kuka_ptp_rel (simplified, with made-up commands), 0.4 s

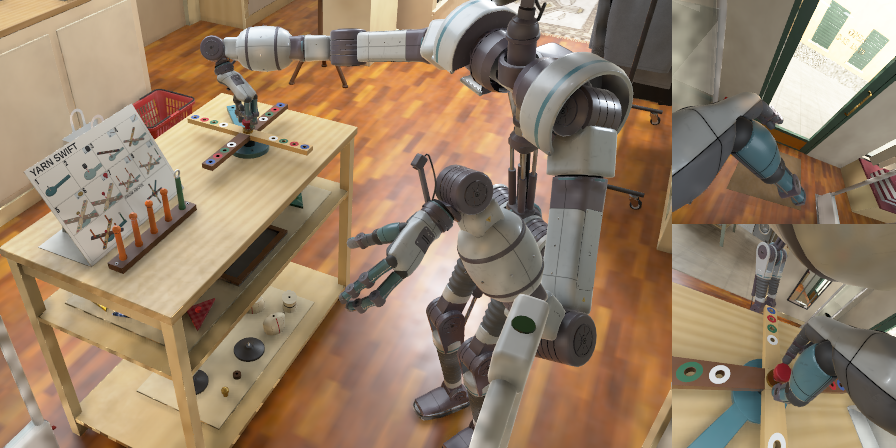R joints 48 65 -28 46 96 -114 -131, 484 -769 108, 0 5 -100, -29 96 5, 25, tips 21 26 153, 22 89 155, 9 54 93. L joints 28 31 6 136 18 -97 95, 620 341 383, 70 -44 -57, -47 -88 10, 119, tips 21 14 152, 30 -130 154, 6 -130 154. Torso joints 561. Base. Camera 1030 1156 1182, -33 -72 -61, -91 41 1

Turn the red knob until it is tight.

R: PTP_REL {A1 0.11, A2 -0.06, A3 0.05, A4 0.01, A5 -0.19, A6 -0.13, A7 -0.10}
R: GRIP(21.8)
R: SET_thumb({thumb_x 0.1, thumb_y 2.9, thumb_z 0.0})
R: SET_index({index_x 0.3, index_y -3.7, index_z 0.0})
L: PTP_REL {A1 0.04, A2 0.01, A3 0.03, A4 -0.07, A5 0.04, A6 0.05, A7 -0.02}
